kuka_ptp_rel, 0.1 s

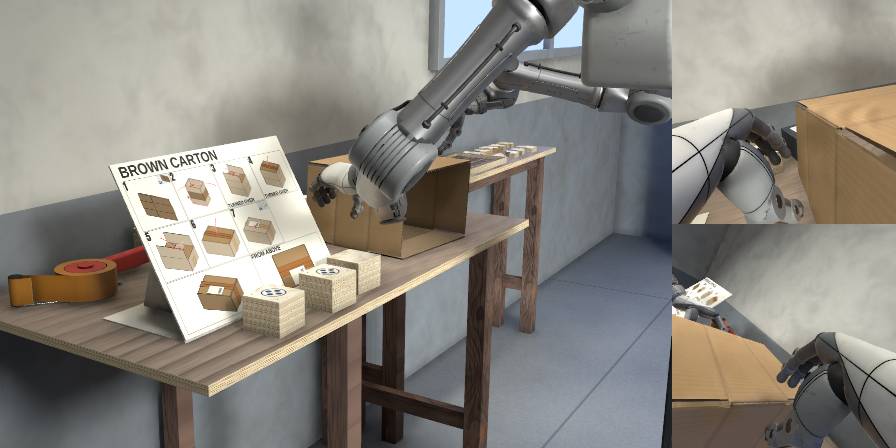R joints 18 45 -17 100 91 -46 -37, 645 -242 203, 22 47 -85, 57 65 50, 52, tips 13 17 134, 25 83 136, 6 87 135, -11 85 131. L joints 26 38 -65 91 -37 -35 123, 642 89 109, 40 -47 -79, -91 -11 -40, 52, tips 13 -17 134, 25 -85 135, 6 -85 135, -11 -85 131. Torso joints 841. Base. Camera -459 1428 485, 62 -75 -24, -77 -64 0

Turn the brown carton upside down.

R: PTP_REL {A1 -1.71, A2 -0.80, A3 0.47, A4 1.33, A5 -2.58, A6 3.01, A7 3.25}
R: GRIP(51.5)
L: PTP_REL {A1 -1.43, A2 -1.68, A3 2.61, A4 -2.67, A5 -6.84, A6 2.77, A7 4.61}
